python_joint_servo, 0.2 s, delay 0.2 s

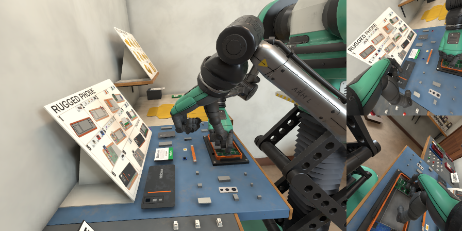R joints 17 28 -44 121 48 -82 -36, 298 -7 20, 1 -10 -99, -1 99 -10, 34, tips 15 12 112, 15 78 111, 6 43 74, -10 40 66, -22 39 59. L joints 14 29 4 126 59 -99 -11, 403 198 168, -11 -11 -99, -75 66 1, 36, tips 15 -12 112, 15 -82 113, 6 -44 74, -10 -40 66, -22 -39 59. Torso joints 286. Base. Camera 450 574 349, 3 -95 -32, -100 0 -8
right.servo_j([0.298, 0.489, -0.769, 2.113, 0.837, -1.434, -0.620])
right.gripper.move(0.034)
right.move_thumb(0.015, 0.012, 0.112)
right.move_index(0.015, 0.078, 0.111)
right.move_middle(0.006, 0.043, 0.074)
right.move_ring(-0.010, 0.040, 0.066)
right.move_little(-0.022, 0.039, 0.059)
left.servo_j([0.239, 0.500, 0.072, 2.194, 1.031, -1.726, -0.197])
left.gripper.move(0.036)
left.move_thumb(0.015, -0.012, 0.112)
left.move_index(0.015, -0.082, 0.113)
left.move_middle(0.006, -0.044, 0.074)
left.move_ring(-0.010, -0.040, 0.066)
left.move_little(-0.022, -0.039, 0.059)
torso.move(0.286)
base.move(0.000, 0.000, 0.000)

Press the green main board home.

right.servo_j([0.313, 0.526, -0.698, 2.138, 0.892, -1.486, -0.578])
right.gripper.move(0.016)
right.move_thumb(0.017, 0.026, 0.107)
right.move_index(0.017, 0.070, 0.108)
right.move_little(-0.021, 0.039, 0.059)
left.servo_j([0.240, 0.500, 0.073, 2.197, 1.031, -1.728, -0.194])
left.move_little(-0.021, -0.039, 0.059)
